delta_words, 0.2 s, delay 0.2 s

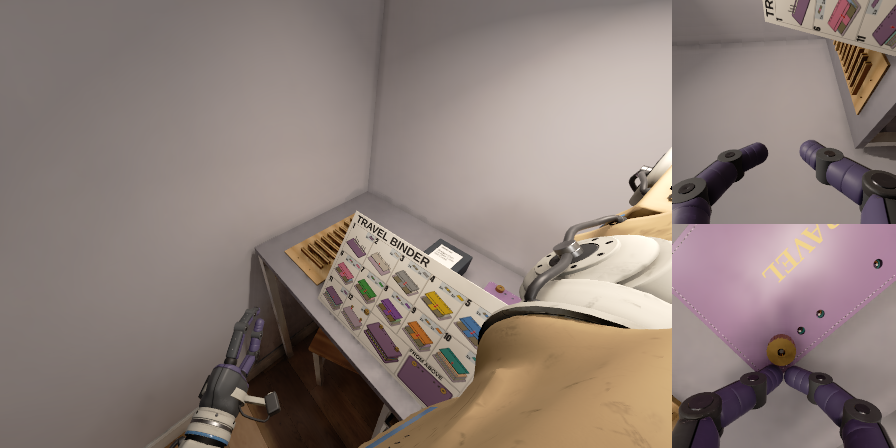R 586 607 360, -1 100 -1, 5 1 100, 0, tips 0 -9 146, 0 8 147. L -151 442 254, 14 0 99, 0 100 0, 24, tips 0 20 146, 0 -20 146. Base. Head -40 39. Camera 671, 0 63 78, 100 0 0

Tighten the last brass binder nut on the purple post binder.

R right 1 open 26t500487500i500514500 L tipaway 0 open 1i500500500 B500500500 E501500
